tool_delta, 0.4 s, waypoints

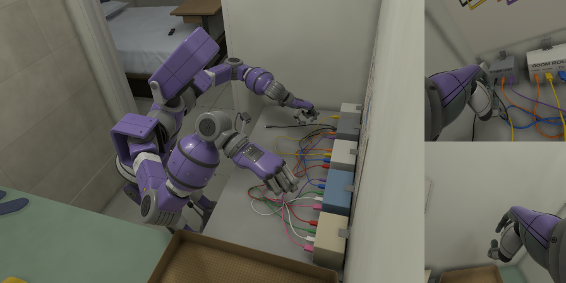R 84 568 504, 40 89 -23, 55 -43 -72, 10, tips 17 29 107, 18 65 108, 7 43 74, -10 41 66. L 302 910 1196, 19 96 -19, -98 16 -12, 9, tips 17 -30 107, 18 -65 108, 7 -44 74, -10 -40 66. Base. Camera 1015, -9 62 78, 99 15 0

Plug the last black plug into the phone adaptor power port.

R500500500500500500501t500499500i500501500m500500500r500500499 L466526488470499542500t500500500i500501500m500500500r500500500
